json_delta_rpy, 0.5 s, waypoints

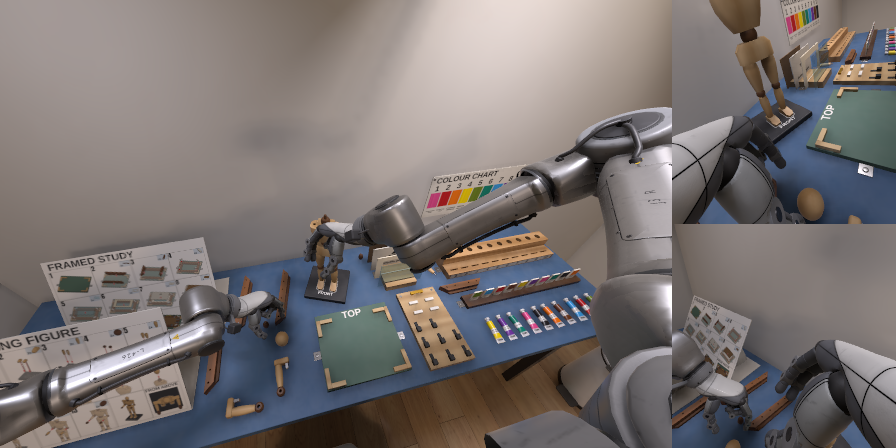R 510 -62 334, -16 46 -87, 94 34 0, 42, tips 14 21 134, 26 79 135, 7 80 135, -11 44 71. L 509 81 100, -22 -22 -95, -73 68 2, 37, tips 13 -14 134, 17 -87 136, 7 -47 80, -11 -43 71. Base. Head -13 42. Camera 137 -20 804, 72 -17 -67, -23 -97 0

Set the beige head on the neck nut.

{"right": {"position": {"x": -2.1, "y": 2.7, "z": -0.5}, "rotation": {"roll": 0.5, "pitch": 0.2, "yaw": 0.3}, "thumb": {"thumb_x": -0.2, "thumb_y": 0.8, "thumb_z": -0.6}, "index": {"index_x": 0.7, "index_y": 0.5, "index_z": 0.0}, "middle": {"middle_x": 0.0, "middle_y": 0.3, "middle_z": 0.0}, "ring": {"ring_x": -0.5, "ring_y": 0.0, "ring_z": -0.6}}, "left": {"position": {"x": -4.9, "y": -2.4, "z": -26.2}, "rotation": {"roll": -0.2, "pitch": 0.0, "yaw": -0.2}, "thumb": {"thumb_x": 0.3, "thumb_y": 0.3, "thumb_z": 0.0}, "index": {"index_x": -0.5, "index_y": 0.9, "index_z": 0.0}, "middle": {"middle_x": 0.0, "middle_y": -0.4, "middle_z": -0.3}, "ring": {"ring_x": 0.0, "ring_y": 0.1, "ring_z": 0.0}}, "head": {"pan": 0.1, "tilt": 0.0}}
